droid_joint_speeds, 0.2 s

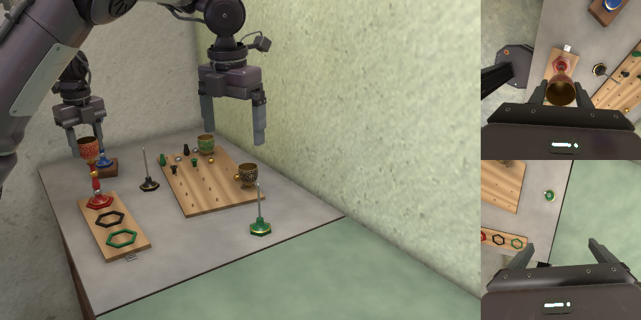R joints 147 27 -144 87 -75 49 132, 527 -263 1111, 0 0 -100, 0 -100 0, 110. L joints 133 34 -131 106 -66 29 60, 479 186 991, 0 0 -100, 99 -10 0, 52. Torso joints 688. Base. Camera -41 -788 1406, 68 61 -42, 65 -76 -6

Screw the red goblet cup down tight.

[-0.01, 0.00, 0.00, 0.00, 0.00, -0.01, 0.00, 0.00, -0.06, 0.01, 0.06, -0.04, -0.06, -0.01, -0.31, 0.57, 0.002, 0.000, 0.000, 0.00]
